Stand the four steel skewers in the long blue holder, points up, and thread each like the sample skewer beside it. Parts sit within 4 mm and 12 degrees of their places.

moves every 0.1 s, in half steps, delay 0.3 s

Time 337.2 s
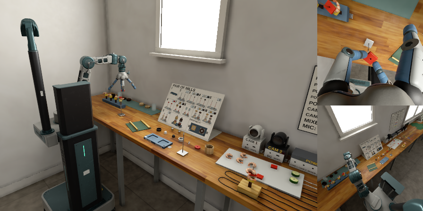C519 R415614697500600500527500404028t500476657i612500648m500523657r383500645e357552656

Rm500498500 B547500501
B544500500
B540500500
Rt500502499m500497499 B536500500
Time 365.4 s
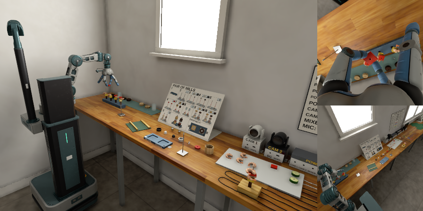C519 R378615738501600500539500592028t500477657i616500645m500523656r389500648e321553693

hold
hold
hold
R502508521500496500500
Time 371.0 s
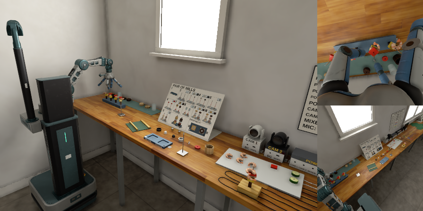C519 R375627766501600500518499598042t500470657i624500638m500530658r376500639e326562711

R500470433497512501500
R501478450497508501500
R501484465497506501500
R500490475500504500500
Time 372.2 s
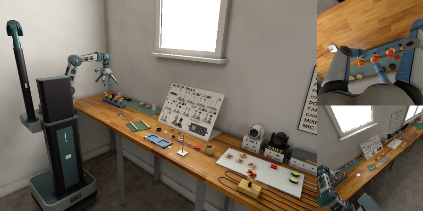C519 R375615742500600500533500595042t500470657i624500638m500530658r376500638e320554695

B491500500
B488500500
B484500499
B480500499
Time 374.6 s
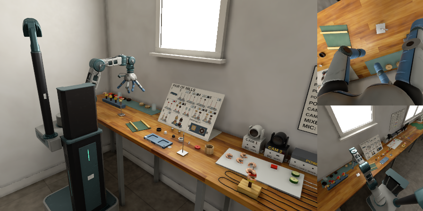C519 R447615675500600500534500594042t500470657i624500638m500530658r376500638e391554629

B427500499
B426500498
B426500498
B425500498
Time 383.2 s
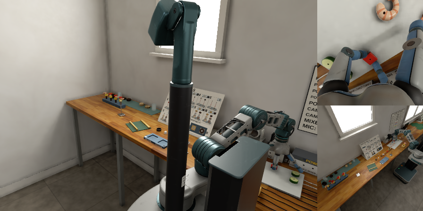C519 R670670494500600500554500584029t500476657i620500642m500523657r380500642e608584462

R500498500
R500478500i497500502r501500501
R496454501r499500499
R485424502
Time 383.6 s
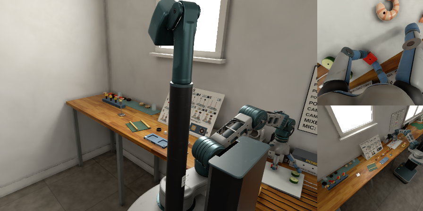C519 R670670494500600500554500584028t500476657i614500646m500523657r385500646e608584462

R470406503500496500500t500502499r498500498
R451402503498492499500e456436486
R436408505498490499500e444434485
R425412504499490502500e438436485
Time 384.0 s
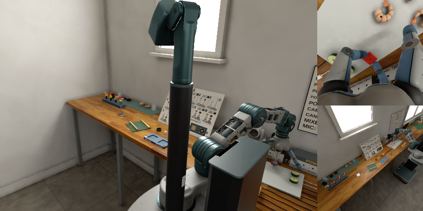C519 R668659495500600501554499584028t500476657i611500648m500523657r384500645e604577461

R420414506499488502500
R420416506499488502500
R422418507499488502500
R429424507499488502500
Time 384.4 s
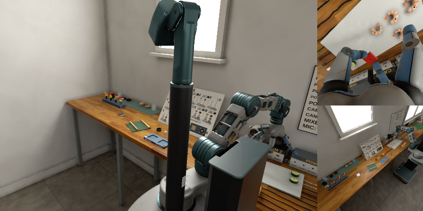C519 R654640496501600500548499588028t500476656i611500648m500523657r383500645e591563458

R436432505499490502500
R449446503499492502500
R461458503
R474472504499496502500
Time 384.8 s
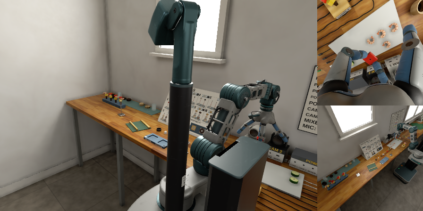C519 R637622497501600501540499592028t500476656i611500648m500523657r383500645e578556454

R482480503
hold
R496496499
hold
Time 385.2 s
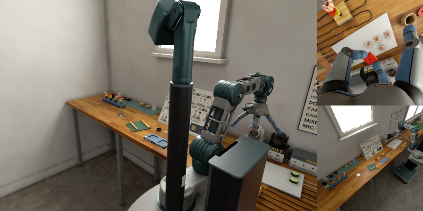C519 R631615498500600500537499593028t500476656i611500648m500523657r383500645e574554453

hold
hold
hold
B503500500
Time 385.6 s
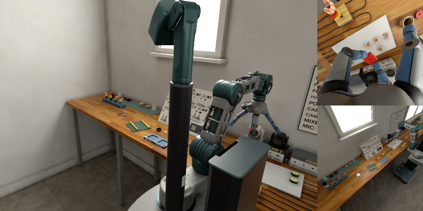C519 R631614498500600500537500593028t500476656i611500648m500523657r383500645e574554453

R500500500 B507500500
B510500500
B514500500
B517500500
B521500500
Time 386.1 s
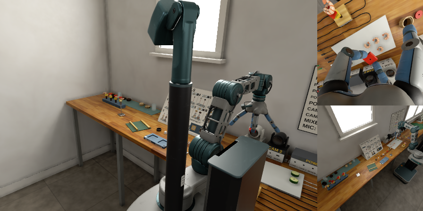C519 R629615499500600500537500593028t500476656i611500648m500523657r383500645e572554455

B524500501
B528500501
B531500501
B534500500
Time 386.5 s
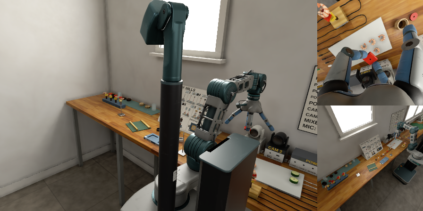C519 R623615506500600500537500593028t500476656i611500648m500523657r383500645e566554461

B537500501
B540500501
B543500501
B546500501
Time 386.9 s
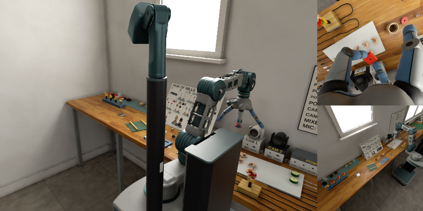C519 R614615515500600500537500593028t500476656i611500648m500523657r383500645e555554472

B549500501
B551500501
B554500501
R500500500 B557500501
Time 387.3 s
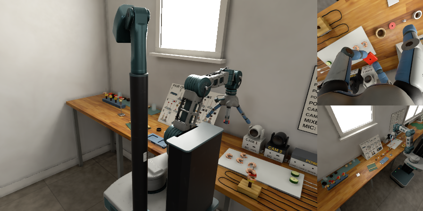C519 R598615530500600500537500593028t500476656i611500648m500523657r383500645e541554486

B559500501
B561500501
B563500501
B565500501
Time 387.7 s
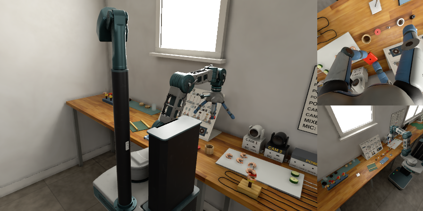C519 R583615546500600500536500593028t500476656i611500648m500523657r383500645e524554503

B567500501
B569500501
B570500501
B571500502
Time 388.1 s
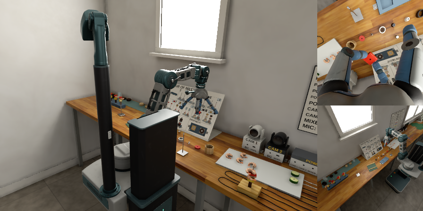C519 R560615568500600500536500593028t500476656i611500648m500523657r383500645e503554523

B572500502
B574500502
B575500501
B575500501
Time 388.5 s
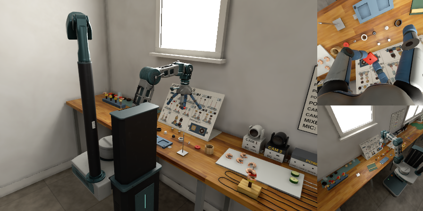C519 R537615590500600500536500593028t500476656i611500648m500523657r383500645e481554545

B575500501
B576500502
B577500502
B577500502
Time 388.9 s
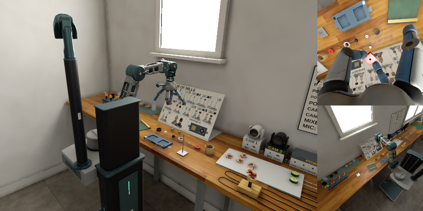C519 R517615611500600500536500593028t500476656i611500648m500523657r383500645e457554568

B576500501
B576500501
B576500501
B575500501
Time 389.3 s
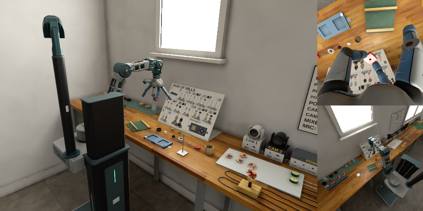C519 R492615634500600500535500594028t500476656i611500648m500523657r383500645e433554592

B574500501
B573500502
B572500502
B571500502
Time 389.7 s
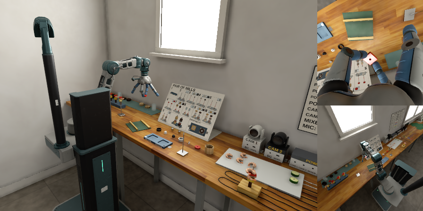C519 R468615657500600500535500594028t500476656i611500648m500523657r383500645e409554614

B570500501
B569500501
B567500501
B565500501
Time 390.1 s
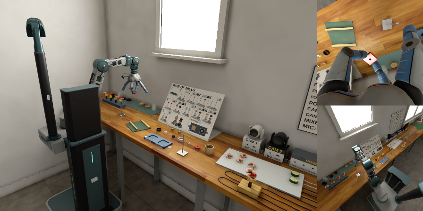C519 R442615682500600500534500594028t500476656i611500648m500523657r383500645e386554636

B562500501
B560500501
B558500501
B556500501
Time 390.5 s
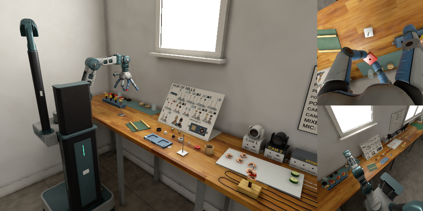C519 R423615700500600500534500594028t500476656i611500648m500523657r383500645e366554656

B554500501
B551500501
B548500501
B546501501
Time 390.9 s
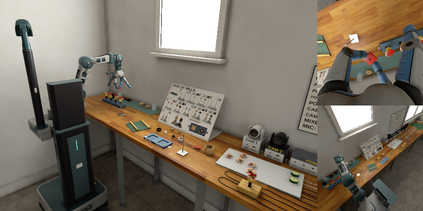C519 R405615717500600500534500594028t500476656i611500648m500523657r383500645e347554673

B543500501
B539500499
B536500499
B533500501
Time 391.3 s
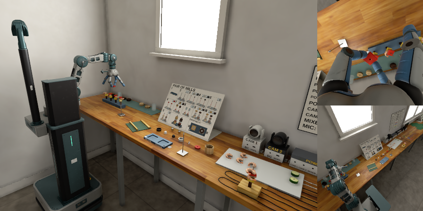C519 R389615732500600500533500594028t500476656i611500648m500523657r383500645e332554687

B530500501
B527500501
B524500500
B520500500
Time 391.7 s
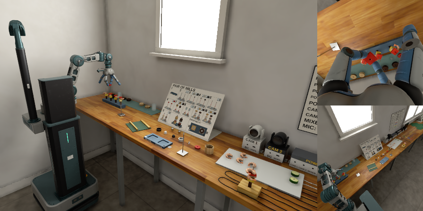C519 R378615742500600500534500594028t500476656i611500648m500523657r383500645e322554697

B517500500
B513500500
B509500500
B506500500
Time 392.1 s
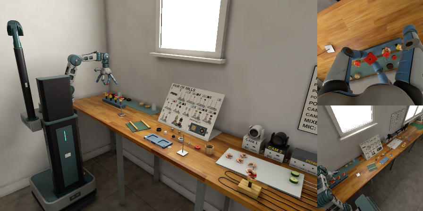C519 R371615749500600500533500594028t500476656i611500648m500523657r383500645e315554703

hold
hold
hold
hold
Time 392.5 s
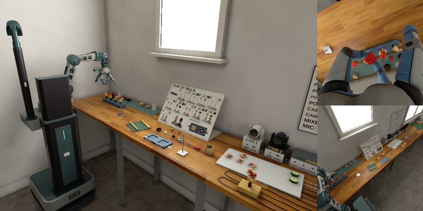C519 R368615752500600500533500594028t500476656i611500648m500523657r383500645e313554705

hold
R497506518500498500500
R492514537500494500500
R488524563498490499500
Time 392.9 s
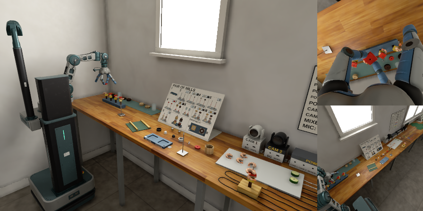C519 R368615752500600500533500594028t500476656i611500648m500523657r383500645e313554705

R486528579500486500500
R483532587500486500500
R484532585501486498500
R486530579501486498500
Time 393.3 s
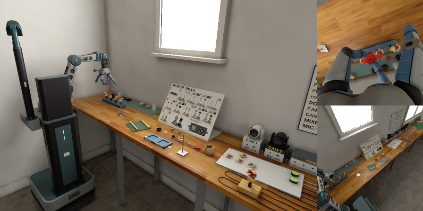C519 R366618761500600500529500596028t500476656i611500648m500523657r383500645e315557713

R486526571503488499500
R491520556502490501500
R493516542500492500500
R495510528
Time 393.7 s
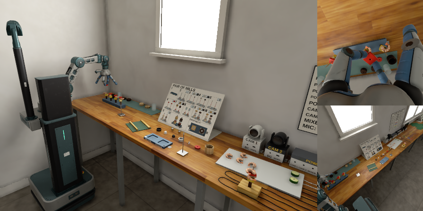C519 R363625780500600500518500598028t500476656i611500648m500523657r383500645e316563725

R496506520501498498500
R497502510503498499500
hold
hold
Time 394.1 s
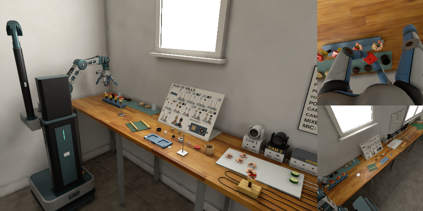C519 R362628786500600499514501599028t500476656i611500648m500523657r383500645e317567730

R501500498
hold
hold
hold
